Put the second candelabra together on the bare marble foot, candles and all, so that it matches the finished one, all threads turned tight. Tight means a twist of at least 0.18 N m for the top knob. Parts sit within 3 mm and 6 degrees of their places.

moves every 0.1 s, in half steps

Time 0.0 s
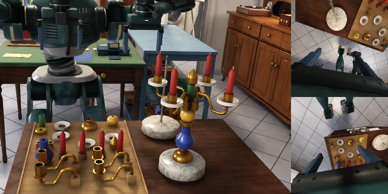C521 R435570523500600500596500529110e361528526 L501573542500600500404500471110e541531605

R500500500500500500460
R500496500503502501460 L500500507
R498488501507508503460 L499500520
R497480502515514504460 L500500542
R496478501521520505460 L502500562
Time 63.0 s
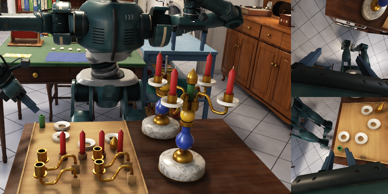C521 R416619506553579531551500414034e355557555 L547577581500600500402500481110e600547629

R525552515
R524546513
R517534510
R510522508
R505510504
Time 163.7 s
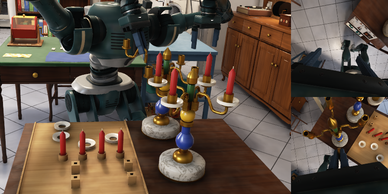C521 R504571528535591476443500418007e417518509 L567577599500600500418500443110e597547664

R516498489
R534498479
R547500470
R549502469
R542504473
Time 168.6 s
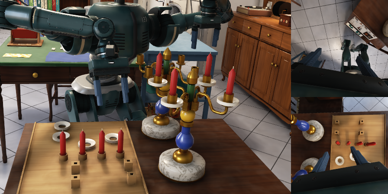C521 R483597475518591462409500458069e399541504 L567577599500600500418500443110e597547664

hold
hold
R500500500
B500500499
B499503494
B497509486
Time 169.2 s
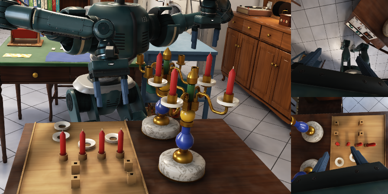C521 R482598475517591462409500459069e399541504 L567577599500600500417500444110e597548664

B496516476
B495522466
B494527458
B493531453
B493534448
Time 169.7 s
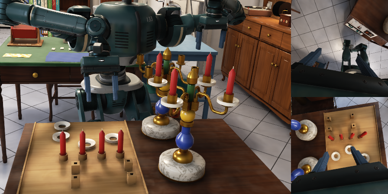C521 R473598484512591460404500471069e394541524 L573577596500600500410500455110e612547656

B493535445
B493535445
B493533448
B493531452
B494527457
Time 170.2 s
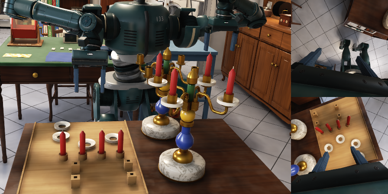C521 R461598499504591458400500491069e391541555 L581577589500600500403500474110e631547640

B495523464
B496517473
B498511483
hold
hold
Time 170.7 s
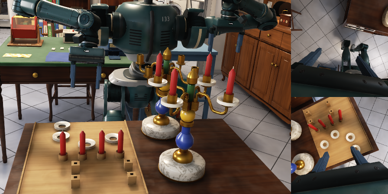C521 R457598507500591458400500499069e392541568 L585577585500600500401500483110e639548632

hold
hold
hold
hold
hold
R492510496
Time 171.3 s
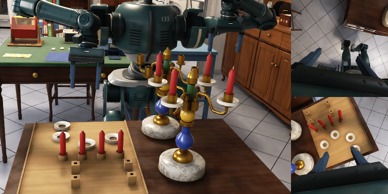C521 R457598506500591458400500499069e392541567 L585577585500600500402500483110e638548632

R482526491
R465548481
R452564472
R444574471
R446572471
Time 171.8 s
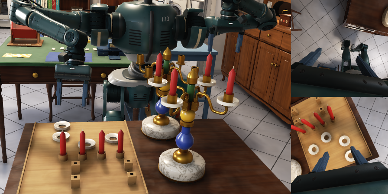C521 R445613501500591458400500499069e388548570 L584577585500600500402500483110e638548632

R461554478e487530509
R474532487e492522506
R488514494
hold
hold
hold
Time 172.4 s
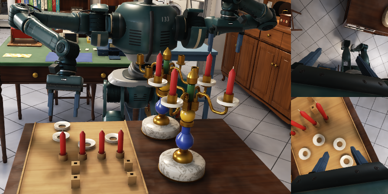C521 R440620498500591458400500499069e386553571 L585577585500600500402500483110e638548632

hold
R499508496499502498500
R500518490
R499534481
R498546472
R500550471
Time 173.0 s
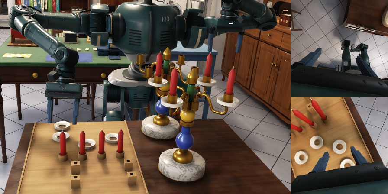C521 R440627494500591458400500500069e389554568 L585577585500600500402500483110e638548632

R502546474
R502534482
R499520488
R500508493
hold
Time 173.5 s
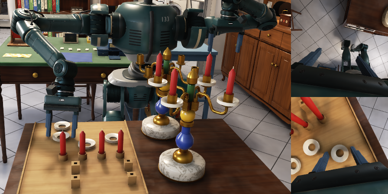C521 R440635490500591458400500500069e392557563 L585577585500600500402500483110e638548632

hold
R500500500500500500460
R498500501500500500460
R500500500500500500460
R500500500500500500460
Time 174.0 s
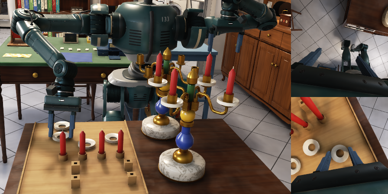C521 R440635490500591458400500500053e392557563 L585577585500600500402500483110e638548632

R500500500500500500490
R500500500500500500490
R500500500500500500490
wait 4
R500486500
R500470500
R500444500e492476513
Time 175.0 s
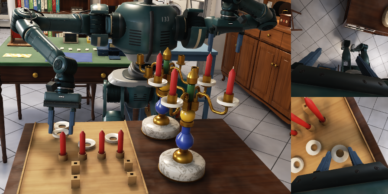C521 R440630490500591458400500500052e391556564 L585577585500600500402500483110e638548632

R501422502
R509402503
R517396503
R528398502501498502500
R539398504e519458492
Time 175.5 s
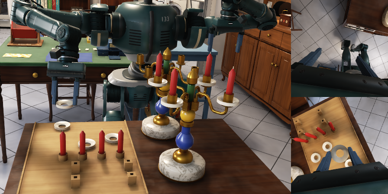C521 R445604490500591458400500499052e391548566 L584577585500600500402500483110e638548632

R551406506500498500500e527454486
R561410507500496500500
R572420506501496502500
R581428508501496502500
R586436509500496500500
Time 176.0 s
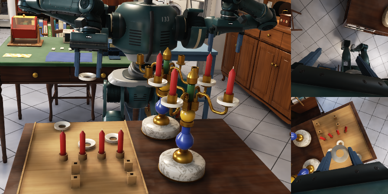C521 R464581492501591458400499496052e401536560 L585577585500600500402500483110e638548632

R592440510500496500500
R594448510503496501500e569456474
R599454510501494502500e576458477
R599460510500494500500e577466478
R602466510500494500500e581472480
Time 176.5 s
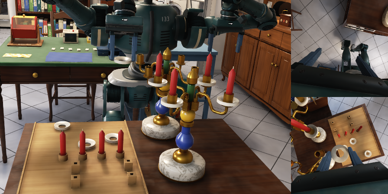C521 R490568494502591459400499491052e421525553 L585577585500600500402500483110e638547632

R604472511500494500500
R607480511500494500500
R607486511500496500500
R606492509500496500500
R607498511500494500500
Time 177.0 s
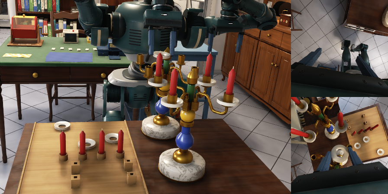C521 R519564497503591460401498487052e446521549 L585577585500600500402500483110e638547632

R606502509500494500500
R599504510500494500500
R589504509
R565502506500496500500
R538500503
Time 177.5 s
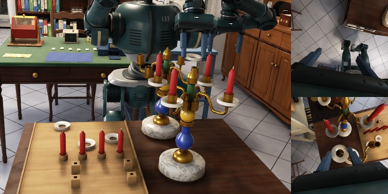C521 R542564499504592460402497483052e470524550 L585577585500600500402500483110e638547632

R516500501
hold
R500500500
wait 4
R503508501
R504516502
